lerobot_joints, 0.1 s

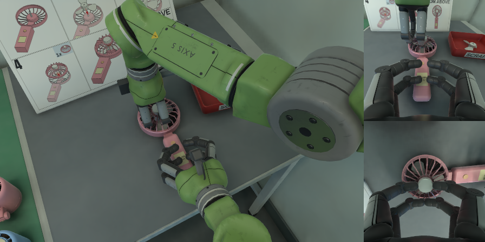R joints -10 11 24 51 147 104 -3, 529 -118 37, 0 -1 -100, -94 33 -1, 23, tips 18 -17 127, 18 22 127, -18 7 125, -18 -7 125. L joints -65 -13 10 72 93 51 -10, 408 -107 44, 86 -26 -43, -28 -96 1, 8, tips 18 12 131, 18 -12 131, -18 -11 130, -18 12 131. Torso joints 842. Base. Camera 187 67 604, 41 -34 -85, -64 -77 -1
{"right_j1.pos": -10.3, "right_j2.pos": 10.5, "right_j3.pos": 24.5, "right_j4.pos": 51.1, "right_j5.pos": 147.0, "right_j6.pos": 104.1, "right_j7.pos": -2.9, "right_grip.pos": 18, "right_thumb_x.pos": 18.3, "right_thumb_y.pos": -17.3, "right_thumb_z.pos": 126.7, "right_index_x.pos": 18.4, "right_index_y.pos": 21.9, "right_index_z.pos": 126.5, "right_middle_x.pos": -18.4, "right_middle_y.pos": 7.2, "right_middle_z.pos": 125.5, "right_ring_x.pos": -18.4, "right_ring_y.pos": -7.0, "right_ring_z.pos": 125.3, "left_j1.pos": -64.6, "left_j2.pos": -12.5, "left_j3.pos": 9.9, "left_j4.pos": 72.3, "left_j5.pos": 93.1, "left_j6.pos": 51.3, "left_j7.pos": -9.8, "left_grip.pos": 6, "left_thumb_x.pos": 18.4, "left_thumb_y.pos": 11.9, "left_thumb_z.pos": 130.7, "left_index_x.pos": 18.4, "left_index_y.pos": -11.9, "left_index_z.pos": 130.6, "left_middle_x.pos": -18.4, "left_middle_y.pos": -11.5, "left_middle_z.pos": 130.1, "left_ring_x.pos": -18.4, "left_ring_y.pos": 12.2, "left_ring_z.pos": 130.6, "t1.pos": 842.0, "forward.pos": 0.0, "left.pos": 0.0, "turn_left.pos": 0.0}

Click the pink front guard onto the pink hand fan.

{"right_j1.pos": -9.8, "right_j2.pos": 10.2, "right_j3.pos": 24.7, "right_j4.pos": 51.3, "right_j5.pos": 147.6, "right_j6.pos": 104.1, "right_j7.pos": -3.7, "right_grip.pos": 19, "right_thumb_x.pos": 18.3, "right_thumb_y.pos": -18.3, "right_thumb_z.pos": 125.7, "right_index_x.pos": 18.4, "right_index_y.pos": 22.9, "right_index_z.pos": 126.6, "right_middle_x.pos": -18.4, "right_middle_y.pos": 8.2, "right_middle_z.pos": 125.3, "right_ring_x.pos": -18.4, "right_ring_y.pos": -8.1, "right_ring_z.pos": 125.3, "left_j1.pos": -64.4, "left_j2.pos": -12.1, "left_j3.pos": 9.0, "left_j4.pos": 71.2, "left_j5.pos": 92.1, "left_j6.pos": 51.0, "left_j7.pos": -8.4, "left_grip.pos": 6, "left_thumb_x.pos": 18.4, "left_thumb_y.pos": 12.4, "left_thumb_z.pos": 130.4, "left_index_x.pos": 18.4, "left_index_y.pos": -11.6, "left_index_z.pos": 130.3, "left_middle_x.pos": -18.4, "left_middle_y.pos": -13.6, "left_middle_z.pos": 132.3, "left_ring_x.pos": -18.4, "left_ring_y.pos": 13.0, "left_ring_z.pos": 131.8, "t1.pos": 840.8, "forward.pos": 0.0, "left.pos": 0.0, "turn_left.pos": 0.0}
